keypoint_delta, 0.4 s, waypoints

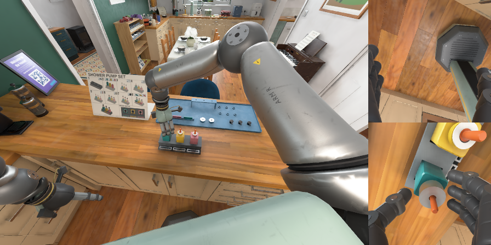R -98 527 423, 2 100 -8, 37 -8 -92, 49, tips 0 -34 145, 23 32 147, 0 32 147, -23 32 146. L -403 551 82, 0 100 0, 98 0 22, 126, tips 0 76 145, 23 -74 147, 0 -74 147, -23 -74 147. Base. Camera 1589, 0 75 67, 100 0 0

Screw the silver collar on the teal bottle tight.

R491500491476500467548502559t500502500i500498500m500498500r500500500 L500499500500501500500501500 B500500500
